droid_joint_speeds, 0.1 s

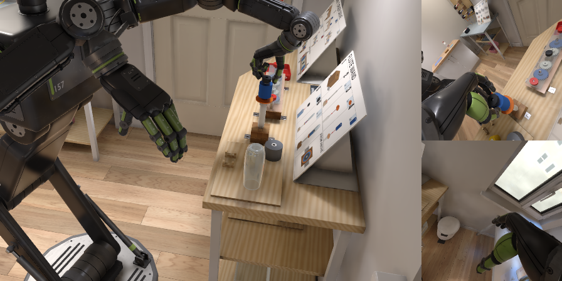R joints 104 53 -71 115 -102 97 -121, 461 -205 1203, 0 0 -100, 100 0 0, 96, tips 15 -12 123, 21 106 124, 4 106 125, -13 107 122, -28 104 102. L joints 107 41 -125 54 110 -116 172, 478 437 1036, 0 0 -100, 97 -25 0, 38, tips 15 -20 124, 23 -73 125, 6 -73 125, -10 -40 66, -21 -39 60. Torso joints 460. Base. Camera 786 -693 1623, -32 74 -59, 91 42 3

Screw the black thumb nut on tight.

[0.00, 0.00, 0.00, 0.00, 0.00, 0.00, 0.00, 0.00, 0.000, 0.000, 0.000, 0.000, 0.000, 0.000, 0.000, 0.000, 0.000, 0.000, 0.000, 0.000, 0.000, 0.000, 0.000, 0.00, 0.00, 0.00, 0.00, 0.00, 0.00, 0.00, 0.68, 0.000, -0.010, 0.000, 0.000, 0.020, 0.000, 0.000, 0.010, 0.000, 0.000, 0.000, 0.000, 0.000, 0.000, 0.000, 0.000, 0.000, 0.000, 0.00]
